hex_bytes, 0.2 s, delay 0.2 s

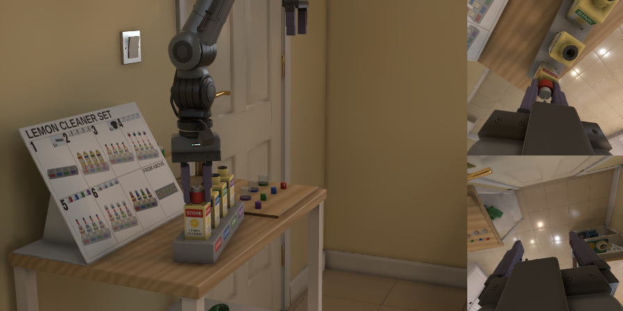R 203 96 2367, 0 100 0, 43 0 90, 94. L -78 376 1382, 0 100 0, 99 0 11, 30. Base. Camera 505, 0 21 98, 100 1 0

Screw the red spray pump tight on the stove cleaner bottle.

80080080080080080000080080080080080080090E800800800
